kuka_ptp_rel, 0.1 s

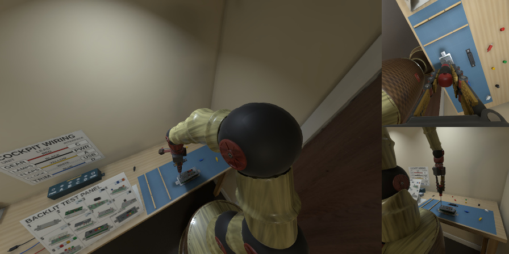R joints -8 -9 30 117 0 41 116, 418 59 1068, 0 0 -100, 95 -31 0, 31. Torso joints 285. Base. Camera 49 157 1779, 64 -30 -71, -43 -90 0

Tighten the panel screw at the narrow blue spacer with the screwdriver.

PTP_REL {A1 -0.02, A2 0.09, A3 0.00, A4 -0.13, A5 -0.08, A6 0.06, A7 -12.46}
GRIP(22.1)
